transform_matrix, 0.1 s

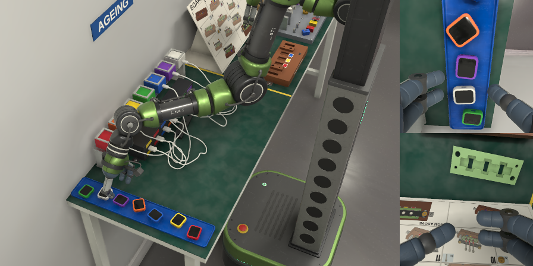R 337 -289 157, 8 1 -100, -15 99 0, 22, tips 0 -20 130, 12 19 131, -12 19 131. L 411 583 83, 7 -1 -100, 6 100 -1, 50, tips 0 34 145, 12 -33 146, -12 -34 146. Base. Camera -214 1330 1292, 30 -63 -72, -90 -43 0
right matrix: -0.985 -0.152 0.079 0.337 -0.151 0.988 0.014 -0.289 -0.080 0.002 -0.997 0.157; gripper: 0.022; thumb: 0.000 -0.020 0.130; index: 0.012 0.019 0.131; middle: -0.012 0.019 0.131
left matrix: -0.996 0.060 0.070 0.411 0.059 0.998 -0.014 0.583 -0.071 -0.010 -0.997 0.083; gripper: 0.050; thumb: 0.000 0.034 0.145; index: 0.012 -0.033 0.146; middle: -0.012 -0.034 0.146
base: 0.000 0.000 0.000

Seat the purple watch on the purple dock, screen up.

right middle: -0.012 0.020 0.131
left matrix: -0.995 0.068 0.077 0.412 0.067 0.998 -0.012 0.582 -0.078 -0.007 -0.997 0.056; gripper: 0.027; thumb: 0.000 0.015 0.140; index: 0.012 -0.018 0.143; middle: -0.012 -0.019 0.143
